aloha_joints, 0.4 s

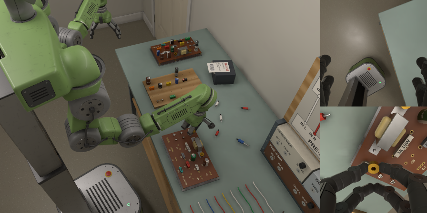R joints 13 -17 67 57 66 -144 -147, 468 -250 87, -4 16 -99, -97 -24 -1, 12, tips 19 -13 146, 18 14 146, -18 6 145, -18 -6 146. L joints 35 -12 95 27 125 142 -127, 441 447 191, 0 0 -100, 80 -60 0, 126, tips 18 74 147, 18 -74 147, -18 -74 147, -18 74 147. Torso joints 796. Base. Camera -60 -759 1124, 37 52 -77, 81 -59 -1
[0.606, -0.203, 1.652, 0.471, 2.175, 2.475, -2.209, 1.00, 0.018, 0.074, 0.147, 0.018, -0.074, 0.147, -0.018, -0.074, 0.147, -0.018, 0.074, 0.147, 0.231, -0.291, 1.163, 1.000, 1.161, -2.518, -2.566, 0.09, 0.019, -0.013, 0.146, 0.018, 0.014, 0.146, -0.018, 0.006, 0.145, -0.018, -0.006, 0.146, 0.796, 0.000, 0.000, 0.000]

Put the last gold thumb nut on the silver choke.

[0.606, -0.204, 1.653, 0.472, 2.175, 2.475, -2.209, 1.00, 0.018, 0.074, 0.147, 0.018, -0.074, 0.147, -0.018, -0.074, 0.147, -0.018, 0.074, 0.147, 0.246, -0.287, 1.156, 1.000, 1.156, -2.521, -2.581, 0.00, 0.019, -0.005, 0.143, 0.018, 0.001, 0.141, -0.018, -0.005, 0.141, -0.018, 0.004, 0.141, 0.796, 0.000, 0.000, 0.000]
